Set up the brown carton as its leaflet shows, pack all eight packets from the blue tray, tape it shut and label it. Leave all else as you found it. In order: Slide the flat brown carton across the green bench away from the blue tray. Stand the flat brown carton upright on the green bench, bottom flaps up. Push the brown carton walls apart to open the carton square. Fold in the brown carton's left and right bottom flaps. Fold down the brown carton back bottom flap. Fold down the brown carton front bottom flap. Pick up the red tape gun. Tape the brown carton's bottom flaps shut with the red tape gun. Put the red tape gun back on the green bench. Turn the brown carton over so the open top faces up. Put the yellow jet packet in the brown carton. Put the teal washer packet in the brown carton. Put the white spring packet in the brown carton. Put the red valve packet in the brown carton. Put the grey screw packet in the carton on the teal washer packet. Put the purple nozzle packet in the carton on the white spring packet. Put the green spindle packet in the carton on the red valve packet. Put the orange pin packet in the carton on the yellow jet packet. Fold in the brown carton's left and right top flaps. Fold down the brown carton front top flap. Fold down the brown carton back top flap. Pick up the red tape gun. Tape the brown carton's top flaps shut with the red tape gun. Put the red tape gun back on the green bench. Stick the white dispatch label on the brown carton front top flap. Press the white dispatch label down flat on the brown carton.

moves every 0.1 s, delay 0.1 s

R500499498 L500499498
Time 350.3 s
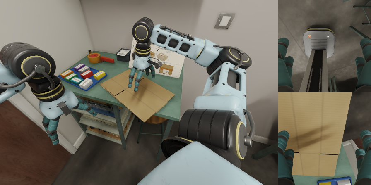C543 R501583362500600500434500425112t519434631i519566631m481566631r481434631e571548335 L443583303500600500566500575112t519566631i519434631m481434631r481566631e406539237 E451544

R500496498 L500497498
R500490498e499490500 L500490498e501491501
R500481499e499482500 L500482499e501483501
R500476499e500476500 L500477499e501477501
R500478498e500477500 L500479498e500478501
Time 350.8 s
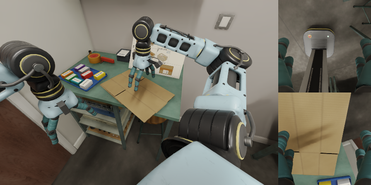C543 R501583361500600500434500425112t519434631i519566631m481566631r481434631e570546335 L443582303500600500566500575112t519566631i519434631m481434631r481566631e407538237 E451544

R500486498e500484500 L500486498
hold
hold
hold
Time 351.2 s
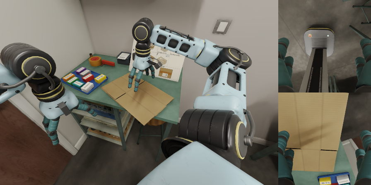C543 R501584362500600500434500425112t519434631i519566631m481566631r481434631e571548335 L443583303500600500566500575112t519566631i519434631m481434631r481566631e406540237 E451544

hold
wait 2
L496498498501498497500
L489497497502494491500e489501488
L479494495504488483500e479501476
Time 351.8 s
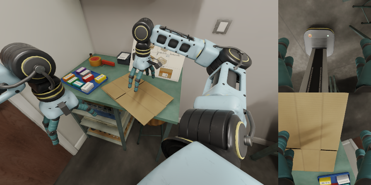C543 R501584361500600500434500425112t519434631i519566631m481566631r481434631e570548335 L442583303502600500565499576112t519566631i519434631m481434631r481566631e405540236 E451544

L469489493506482475500e471501463
R500498498 L459482491509476468500e466502451
L449473490512470462500e464505437
L439464489516465458500e466507426
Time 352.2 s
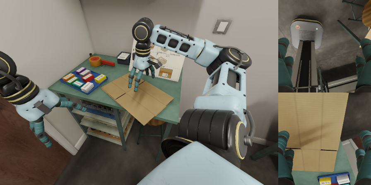C543 R501583361500600500434500425112t519434631i519566631m481566631r481434631e571548335 L433579302528595510545478586112t519566631i519434631m481434631r481566631e395540221 E451544

L428454486520460456500e472507418
L418447481523457457500e480508413
L410443474524455459500e489510413
L406443467524456462500e497511420
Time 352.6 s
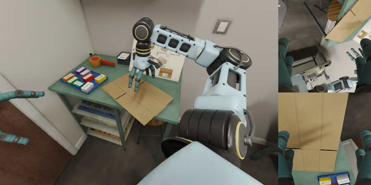C543 R502583362500600500434500425112t519434631i519566631m481566631r481434631e571548335 L411564299556567548487449585112t519566631i519434631m481434631r481566631e387542194 E451544

L409449461523460466500e504511428
L418457460520465472500e508512440
L434467463516472479500e510508453
L455479472511481486500
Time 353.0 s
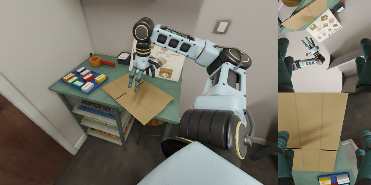C543 R502583362500600500434500425112t519434631i519566631m481566631r481434631e571548336 L381547289544531584435447554112t519566631i519434631m481434631r481566631e389546172 E451544

L476489484506489492500
L491495493
hold
hold
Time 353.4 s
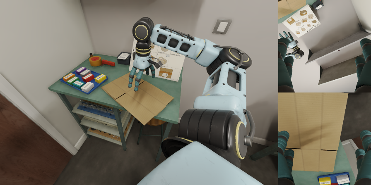C543 R501583362500600500434500425112t519434631i519566631m481566631r481434631e571548336 L372542283535521591423450541112t519566631i519434631m481434631r481566631e390546168 E451544

hold
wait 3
L502499498
hold
hold
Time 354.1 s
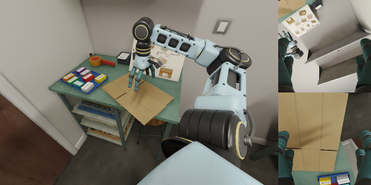C543 R501583362500600500434500425112t519434631i519566631m481566631r481434631e571548336 L372542283535521591423450541112t519566631i519434631m481434631r481566631e390546167 E451544

hold
L501500499
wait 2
L500497500501500499500
L499489503505497495500
L494476508511493489500
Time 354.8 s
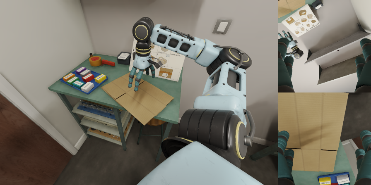C543 R501583362500600500434500425112t519434631i519566631m481566631r481434631e571548336 L372541283535519592422451540112t519566631i519434631m481434631r481566631e390547168 E451544

L487462512517488480500
L476451513522482471500e499504502
L461448511524476461500e499504502
L445454506524470451500e499507501
